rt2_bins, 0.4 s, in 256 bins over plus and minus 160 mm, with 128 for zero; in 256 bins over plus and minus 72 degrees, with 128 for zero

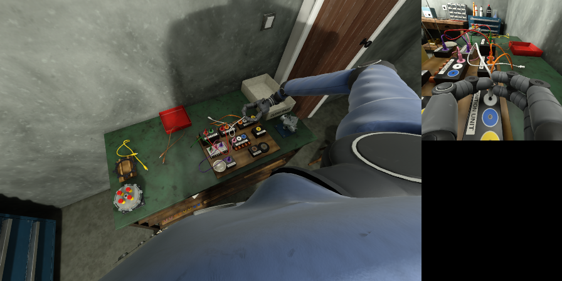R 668 -514 912, 1 94 -34, 100 0 2, 0, tips 0 -11 159, 15 8 160, -15 13 161. Base. Head -24 58. Camera 120 -38 1744, 48 -21 -85, -40 -92 0

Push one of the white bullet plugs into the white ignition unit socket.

0 128 130 123 128 128 128 255 128 128 128 128 128 128 128 128 128 128 128 128 128 128
